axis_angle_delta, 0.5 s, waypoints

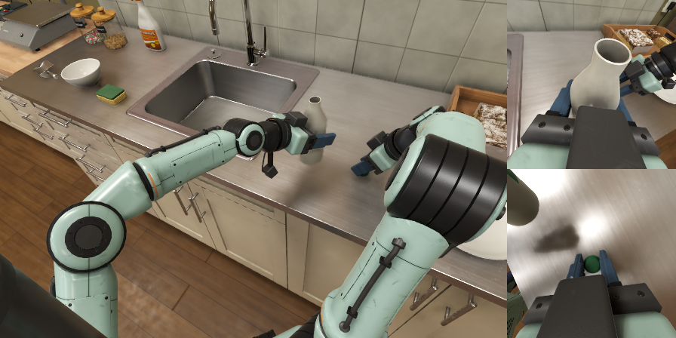R 261 -485 30, 47 17 -87, 34 -94 0, 31. L 328 -389 137, 17 -87 -45, -98 -19 0, 60. Camera -108 -89 621, 63 -18 -76, -38 -92 -10

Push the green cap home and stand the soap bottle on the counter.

right position: 1.2 5.2 19.2; rotation: -0.57 -0.08 0.82 0.4; gripper: 0.0
left position: 0.0 0.0 0.1; gripper: 5.0
